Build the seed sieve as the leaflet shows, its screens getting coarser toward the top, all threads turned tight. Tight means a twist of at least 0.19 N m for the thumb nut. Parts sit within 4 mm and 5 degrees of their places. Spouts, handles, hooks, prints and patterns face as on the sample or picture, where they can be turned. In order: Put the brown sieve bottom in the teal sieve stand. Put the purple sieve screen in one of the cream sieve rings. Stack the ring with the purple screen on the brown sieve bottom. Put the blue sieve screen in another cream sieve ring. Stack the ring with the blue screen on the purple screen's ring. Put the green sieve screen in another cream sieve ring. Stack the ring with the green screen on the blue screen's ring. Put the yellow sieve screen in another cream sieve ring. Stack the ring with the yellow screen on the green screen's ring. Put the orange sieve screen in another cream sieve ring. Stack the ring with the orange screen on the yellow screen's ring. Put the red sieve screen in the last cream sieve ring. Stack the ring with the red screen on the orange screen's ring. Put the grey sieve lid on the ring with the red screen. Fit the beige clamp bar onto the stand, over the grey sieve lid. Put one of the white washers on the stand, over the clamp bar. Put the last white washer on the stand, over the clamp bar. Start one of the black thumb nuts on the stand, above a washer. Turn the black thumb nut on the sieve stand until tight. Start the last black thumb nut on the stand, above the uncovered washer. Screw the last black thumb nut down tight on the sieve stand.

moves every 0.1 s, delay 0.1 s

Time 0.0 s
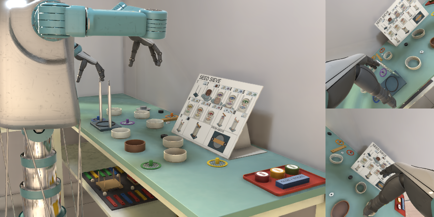C512 R483537640500600500591500542096t515488623i521606624m504606625e493498564 L415563703500600500409500458096t515512623i521394624m504394625e328542681

hold
L500494503
L500484507
L501478520
L503479536
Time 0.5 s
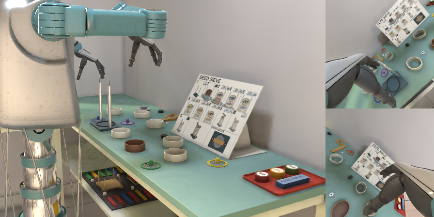C512 R483537640500600500591500542096t515488623i521606624m504606625e493498564 L415558705500600500409500458096t515512623i521394624m504394625e328541683

L508482545
L515485545
L525482531
L534476512
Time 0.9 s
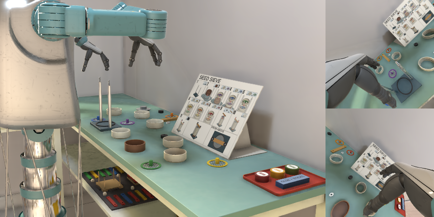C512 R483537640500600500591500542096t515488623i521606624m504606625e493498564 L422550723500600499409500458096t515512623i521394624m504394625e336531697

L537469495
L535466484
L528476481
L520494484
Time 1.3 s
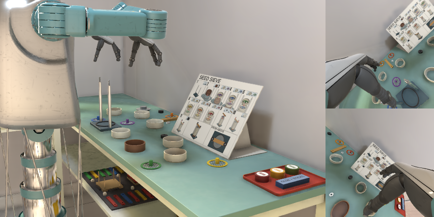C512 R483537640500600500591500542096t515488623i521606624m504606625e493498564 L435538720499600500409500458096t515512623i521394624m504394625e344517708

L511509490
L505516495
L501513498e499502499
L500507499e498501499
